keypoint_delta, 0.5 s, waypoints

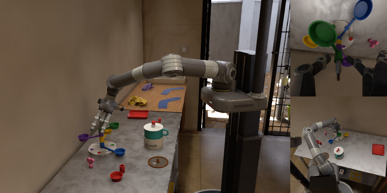R -282 614 1415, -36 93 3, -10 0 -99, 48, tips 0 -36 176, 30 119 162, 0 35 178, -30 116 164. Base. Camera 802, -1 30 95, 100 2 0

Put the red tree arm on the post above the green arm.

R571464460487499503512500469t500492500i500505496m500507500r500509493 B500500500
